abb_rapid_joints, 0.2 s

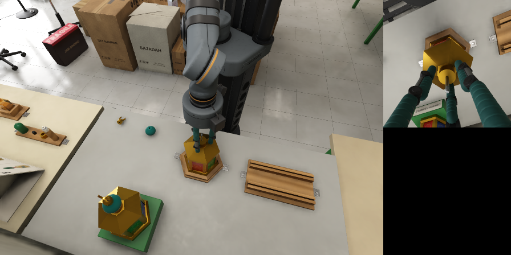R joints -20 -28 24 108 -14 55 -19, 442 312 159, 1 1 -100, -79 62 0, 44. Torso joints 777. Base. Camera 681 537 718, -37 -42 -83, -73 69 -2
MoveAbsJ [-19.6,-28.3,23.5,108.2,-14.5,55.1,-18.8], vmax, fine, tool0;
g_MoveTo 44.4;
Set_torso [776.9];
Set_base [0.0,0.0,0.0];

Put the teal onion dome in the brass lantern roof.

MoveAbsJ [-19.6,-28.2,23.4,108.1,-14.6,55.5,-19.0], vmax, fine, tool0;
